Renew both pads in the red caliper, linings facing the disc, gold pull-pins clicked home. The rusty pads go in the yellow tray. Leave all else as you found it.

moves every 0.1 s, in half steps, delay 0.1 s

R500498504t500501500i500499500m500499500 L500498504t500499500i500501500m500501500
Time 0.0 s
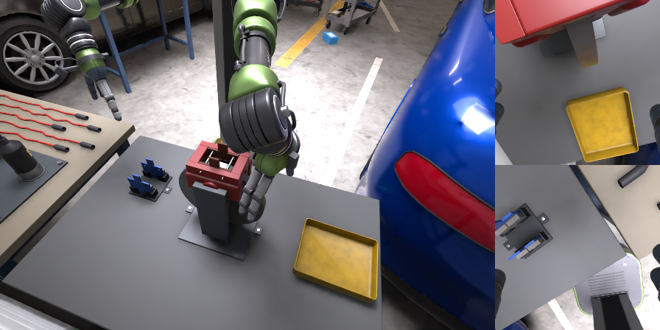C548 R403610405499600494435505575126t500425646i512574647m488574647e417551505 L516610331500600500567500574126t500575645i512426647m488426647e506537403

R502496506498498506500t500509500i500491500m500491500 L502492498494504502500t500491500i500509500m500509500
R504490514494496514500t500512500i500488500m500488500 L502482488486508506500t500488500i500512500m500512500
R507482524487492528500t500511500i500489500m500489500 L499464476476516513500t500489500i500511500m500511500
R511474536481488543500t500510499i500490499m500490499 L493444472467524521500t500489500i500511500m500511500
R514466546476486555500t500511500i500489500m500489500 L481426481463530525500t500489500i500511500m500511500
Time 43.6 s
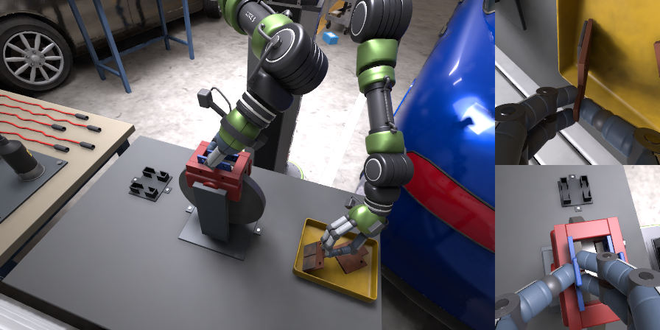C548 R487593340457584532541487590000t500491644i512507646m488507646e490533420 L556650315432562461572564475000t500508645i512493646m488493646e577550409

R500520504
hold
hold
hold
hold
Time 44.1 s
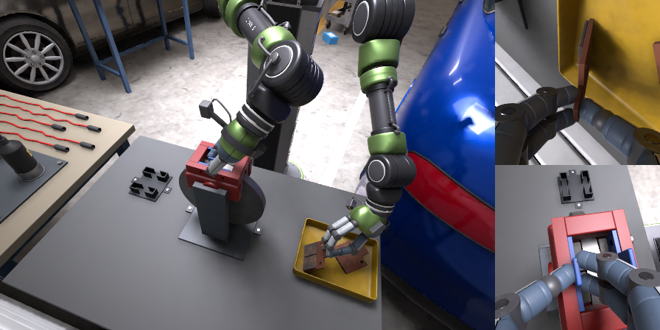C548 R487598340457584532541487590000t500491644i512507646m488507646e491532420 L556650315431561461572565475000t500508645i512493646m488493646e577549409

R498502504t500512494i500488494m500488494 L498502500t500487494i500512494m500513494
Rt500500501i500499500m500499500 L500502500t500501500i500501500m500501500
Rt500499500i500501500m500501500 L502500500t500501500i500499500m500499500
Rt500498500i500503500m500503500 L508500500t500502500i500497500m500497500
Rt500497499i500503499m500504499 L512498500t500502500i500496500m500496500
R498498502t500493500i500508500m500507500 L518496497t500507500i500491500m500491500
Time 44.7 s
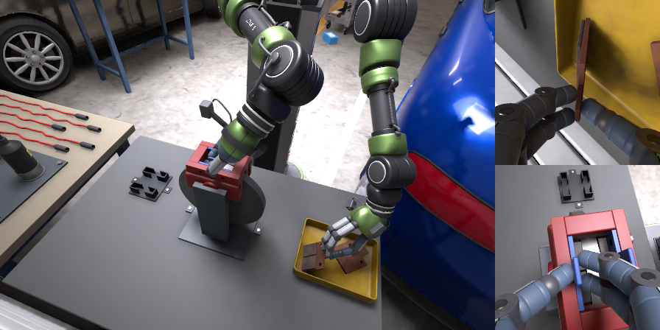C548 R487598340457584532541487590003t500489645i512509647m488509646e491532419 L557651315431561461572565475003t500511645i512491647m488491647e578549407

R498492502t500493500m500507500 L520492499t500510500i500491500m500491500
R498484504t500496501m500505501 L520484499t500510500
R498470504 L514468502t500507500
R494456504 L502448506498498498500t500504499
R480442503500504500500 L481430517498498496500t500499500
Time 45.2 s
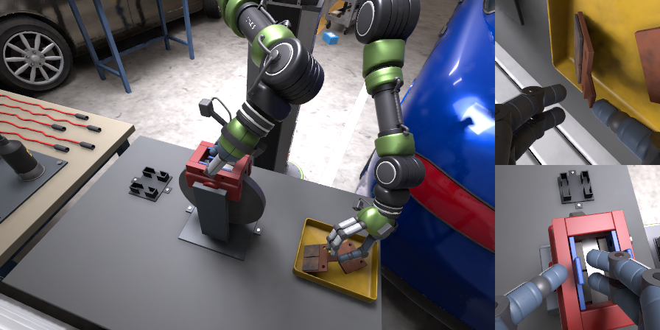C548 R487596340457584532541487590017t500482645i512517647m488517647e490533420 L561649314431561461572565475025t500523646i512481647m488482647e579549408

R462436501500508500500 L459420531498498492500t500497500
R434440502500512500500 L438412548498496488500t500496500
R412450503500518500500 L422410561496494486500t500497500
R392466506500522500500 L412408569496492486500
R382480510500524500500 L410406575494490486500
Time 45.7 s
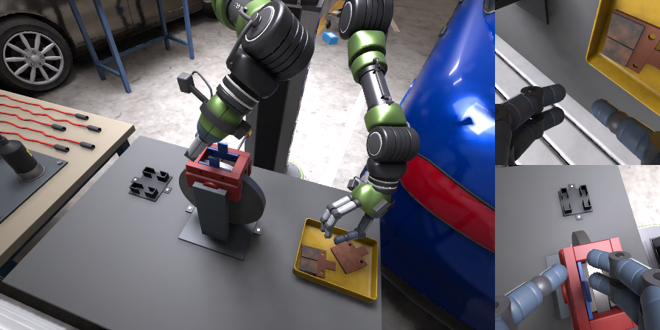C548 R478585340459585534546487588017t500482645i512517647m488517647e486534421 L553633320436565459576560476023t500521645i512481647m488481647e575555428

R376490514500526500500 L413406579492490486500
R375496518500526500500 L413406581490490486500
R375496518500526500500 L415408585488490486500
R375498520500524502500 L415410587486490486500
R379498518500524502500 L415414591482488489500
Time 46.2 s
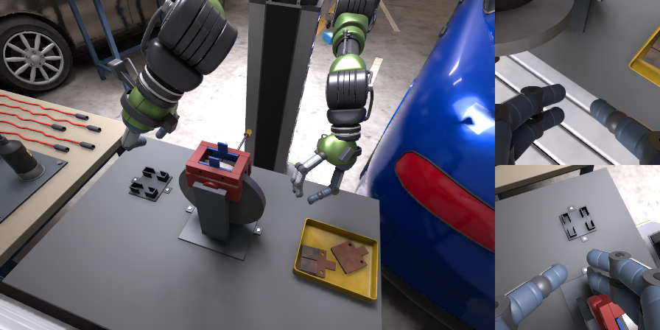C548 R453582342466585541561486578017t500482645i512517647m488517647e475535420 L535614336447569451584550479022t500520645i512481647m488481647e576556449

R385498518500524502500 L415420593480490491500
R404498513500520500500 L419428595476490493500
R426498512500516500500 L423440595472490495500
R456498507 L429456594468490499500
L435472594462492503500
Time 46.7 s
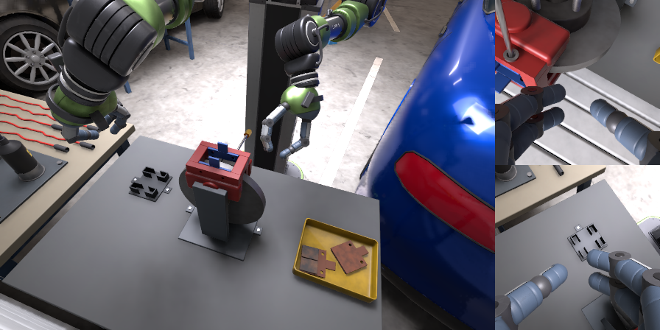C548 R431582345473584546573486567017t500482645i512517647m488517647e466534418 L518599354457564437589540480022t500520645i512481647m488481647e586555456

L445496594456494509500
L455518592450498514500
L467540579452502516500
L476552563456504515500
L485554541470504511500
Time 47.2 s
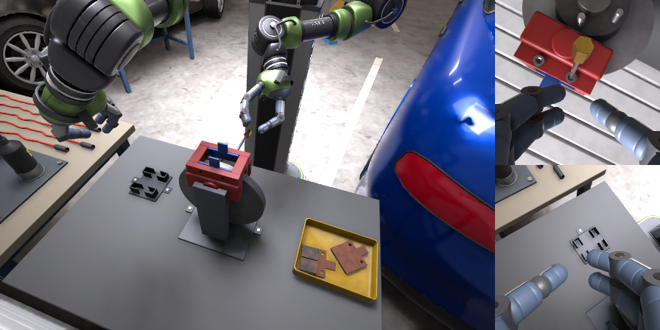C548 R429582346474584547574487566017t500482645i512517647m488517647e465533418 L507598372458539419588537472022t500520645i512481647m488481647e595554452

L493550522482502509500
L496540508492502504500
L498530500
hold
hold
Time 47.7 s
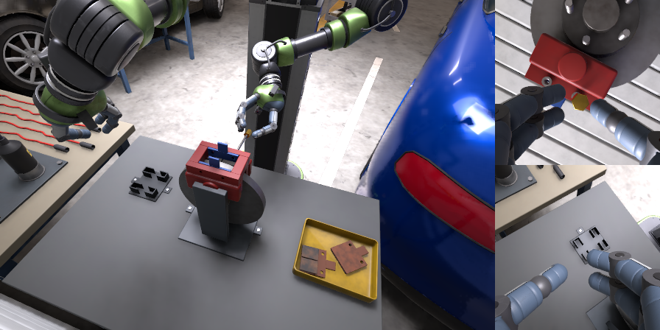C548 R429582346474584547574487566017t500482645i512517647m488517647e465533418 L505607377454525415586538465022t500520645i512481647m488481647e594554449

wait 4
R502500502 L498500502
hold
hold
hold
R500498502 L502498504502500500500t500496500i500504500m500504500
L504498504i500505500m500505500
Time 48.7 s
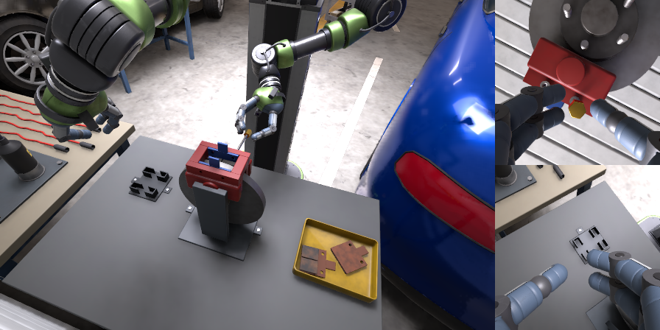C548 R429582346474584547574487566017t500482645i512517647m488517647e465533418 L505608377454525415586538465022t500520645i512481647m488481647e593555449

Lt500496500i500505500m500505500
Lt500496500i500505500m500505500
Lt500496500i500505500m500505500
Lt500496500i500505500m500505500
Lt500501500i500505500m500501500
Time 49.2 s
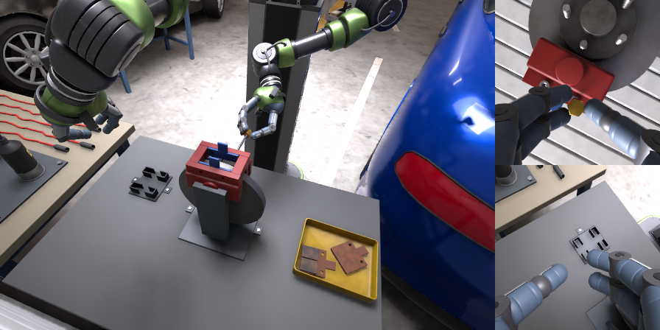C548 R429582346474584547574487566017t500482645i512517647m488517647e465533418 L505608377454526415586538465010t500514645i512488647m488488647e594554449

Lt500501500i500505500
Lt500493497i500504498m500506497
Lt500481492i500511495m500514494
Lt500477489i500514492m500517492
L500498502502500498500t500480490
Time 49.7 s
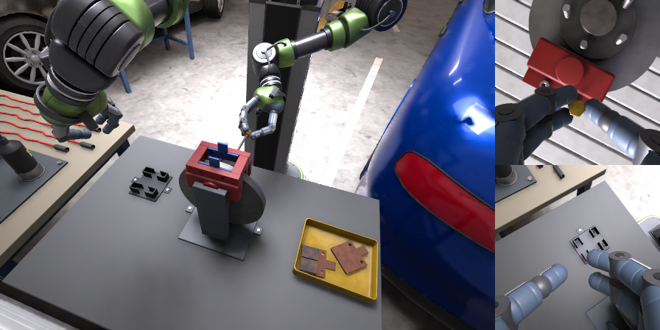C548 R429582346474584547574487566017t500482645i512517647m488517647e465533418 L505608377454526415586538465005t500513645i512491647m488489646e594554449

L500492502508500498500t500482491m500518492
L502486502514500496500
L502480500518500493500
L500480496520500493500
L496484488
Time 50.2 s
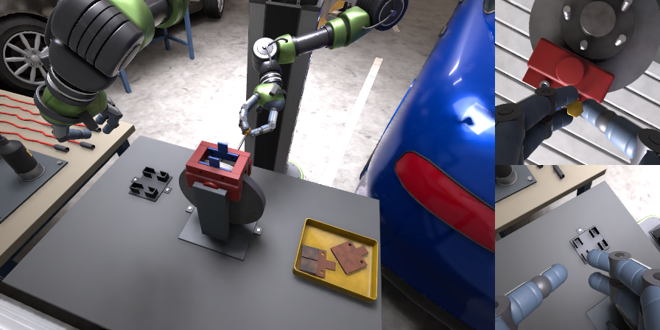C548 R429582346474584547574487566017t500482645i512517647m488517647e465533418 L506607377455532417586538468003t500511644i512492646m488489646e595554450

L491490478508500498500
L487496464504500498500
L482498453
L482498449
L482498449
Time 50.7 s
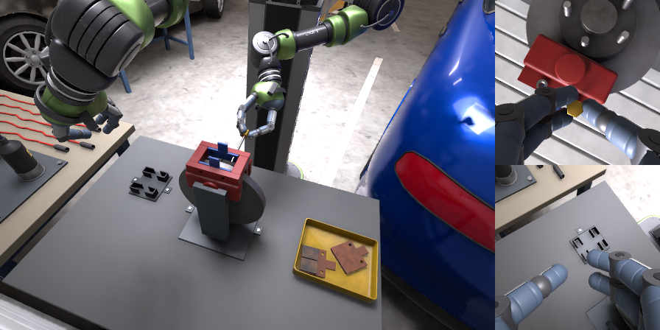C548 R429582346474584547574487566017t500482645i512517647m488517647e465533418 L504605371455539419587538470003t500511644i512492646m488489646e592555451

L484498452t500480490i500516492m500520491
L485498456t500478488i500518491m500522490
L487500462t500476486i500520489m500524488
L487500468
L489500472i500520490
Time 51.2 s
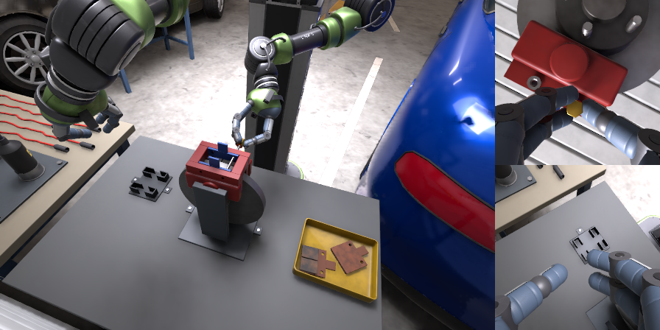C548 R429582346474584547574487566017t500482645i512517647m488517647e465533417 L501605363455539420587538470002t500510644i512492646m488489646e586556450

L491498474t500477487
L493498478
L493498482
L496498486
hold
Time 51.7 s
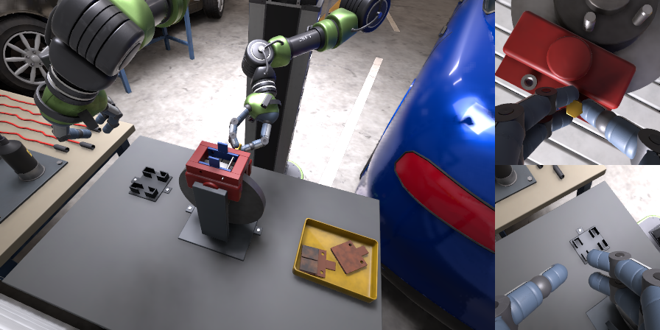C548 R429582346474584547574487566017t500482645i512517647m488517647e465533417 L499605359455539420587538469002t500510643i512492646m488489646e583556449

hold
hold
L496498492t500488495i500510496m500513495
L496498496t500501500i500501500m500501500
L498498500t500502500i500499500m500499500
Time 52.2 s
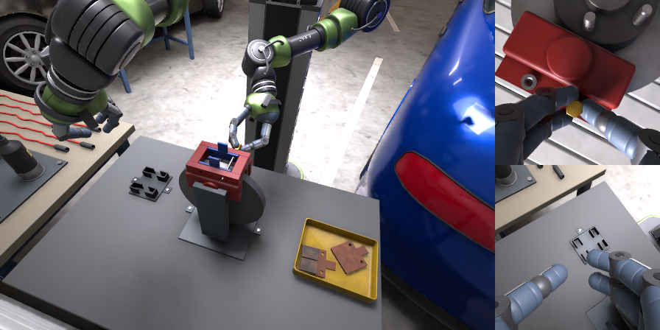C548 R429582346474584547574487566017t500482645i512517647m488517647e465533417 L499605359455539420587538469003t500510643i512492646m488489646e583556449

L498498502t500502500i500497500m500497500
L500498504t500503500i500496500m500496500
Lt500508500i500489500m500491500
L500498506t500510501i500487500m500490500
Lt500506501i500491500m500493500
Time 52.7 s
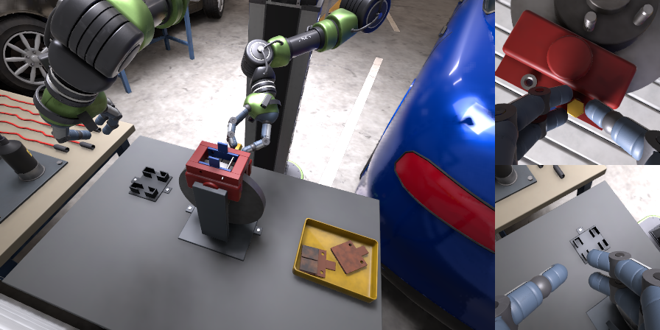C548 R429583345474584547574486566017t500482645i512517647m488517647e465533417 L499605359455539419587538470017t500517644i512485646m488483646e583556449

L502498508m500498500
L504498510t500501501i500500501
L509498522
L515496538
L524496555
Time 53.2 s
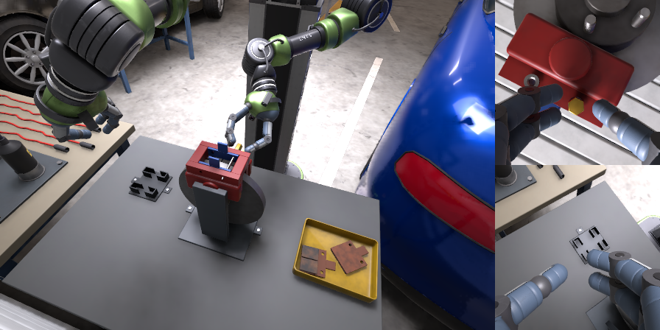C548 R429582346474584547574487566017t500482645i512517647m488517647e465533418 L500604361455539419587538470026t500522645i512479647m488479646e584556449

L530494565
L528496563
L524496551
L515498532
hold
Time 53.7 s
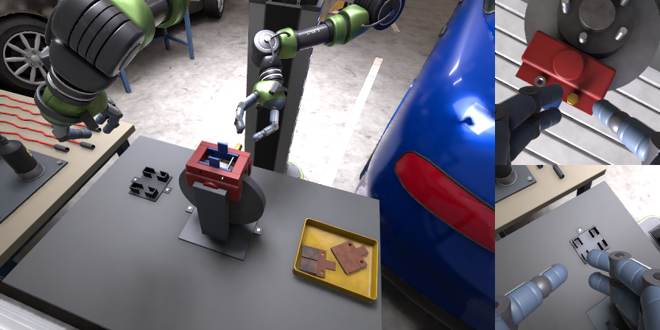C548 R429582346474584547574487566017t500482645i512517647m488517647e465533418 L505604373455539419587538470026t500522645i512479647m488479646e593554451

hold
hold
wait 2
Lt500502501i500497500m500498501
Lt500515504i500485503m500485504
Lt500534504i500471503m500466504
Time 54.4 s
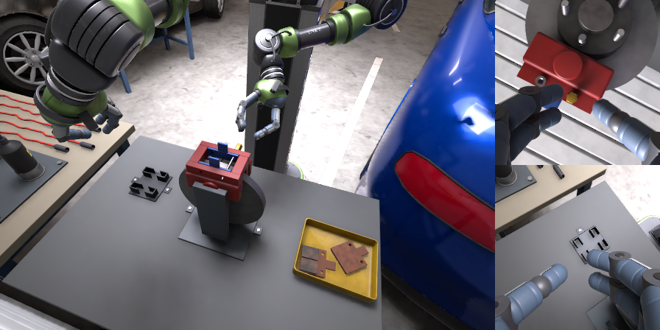C548 R429582346474584547574487566017t500482645i512517647m488517647e465533418 L506604374455539419587538470027t500523646i512479647m488478646e594554451

Lt500544500i500456500m500459501
Lt500534497i500461497m500463497
Lt500522495m500477495
Li500489497m500488497
hold
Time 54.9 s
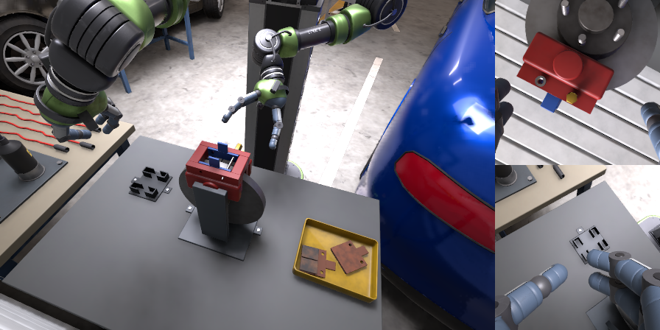C548 R429582346474584547574487566017t500482645i512517647m488517647e465533418 L506604373455539419587538470123t500570647i512430648m488431648e594554451

hold
L502504506500504496500t500491500i500508500m500509500
L506508508500510490500t500487500i500512500m500512500
L510516512499520482500t500488500i500511500m500511500
L514520514501526478500t500489499i500511499m500510499
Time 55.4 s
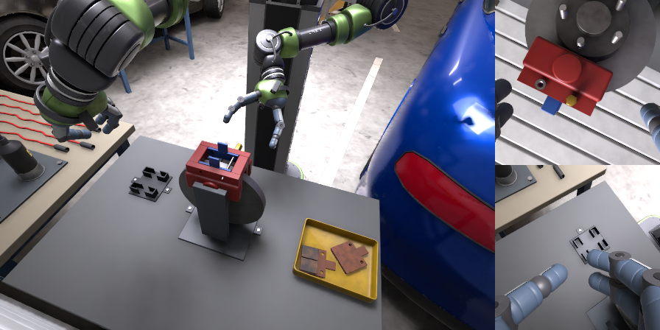C548 R429582346474584547574487566017t500482645i512517647m488517647e465533418 L506605374454540421588536467111t500564646i512436647m488436647e595554451

L517526515501532474500t500489500i500511500m500510500
L519528515501534470500t500488500i500511500m500511500
L517528515501536468500t500487499i500512500m500511500
R500498502 L517530515501538468500t500488494i500512496m500511498
L514530514501538470500t500488488i500512491m500511493
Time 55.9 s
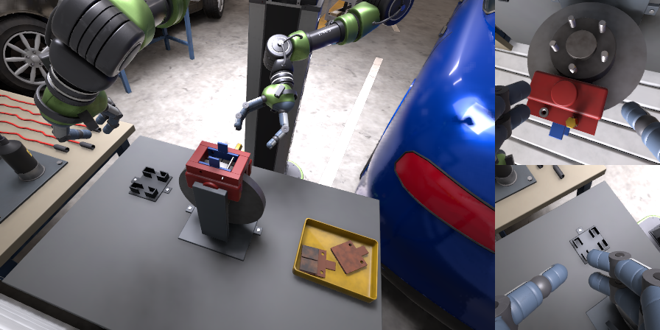C548 R429582346474584547574487566017t500482645i512517647m488517647e465533418 L509610377446551433583519448077t500546645i512453647m488452647e600552454

L516532513501538470500t500488486i500513485m500512488
L514530512501536468500t500489490i500511488m500512486
L514530512501536468500t500489494i500510492m500511490
L512532510501536468500t500490498i500510497m500510495
L510532510501536468500t500494499i500506499m500509498
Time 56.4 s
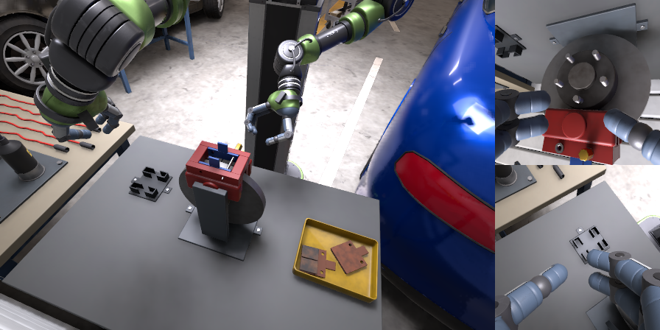C548 R429582346474584547574487566017t500482645i512517647m488517647e465533417 L512617379443564448569502427040t500528630i512472631m488471631e603551459

L510532508501536468500t500496500i500505500m500505500
L508532506501536470500t500499500i500501500m500501500
L508534504501536470500t500495498i500503499m500502499
L506534502501538470500t500499500i500501500m500502500
L506534502501538468500t500497498i500503499m500503499
